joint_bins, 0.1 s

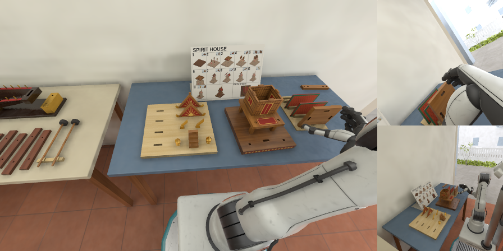R joints 80 16 130 97 80 -104, 410 -467 131, 95 17 -26, 23 -95 23, 136, tips 21 -28 167, 30 158 171, 6 159 171, -17 161 166, -40 158 139. Torso joints 354. Base. Head -4 51. Camera 16 149 615, 63 -4 -78, -7 -100 0

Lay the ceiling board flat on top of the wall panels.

125 141 126 145 134 128 255 128 131 129 128 126 129 128 128 129 128 128 128 128 128 128 128 128 128 128 128 128
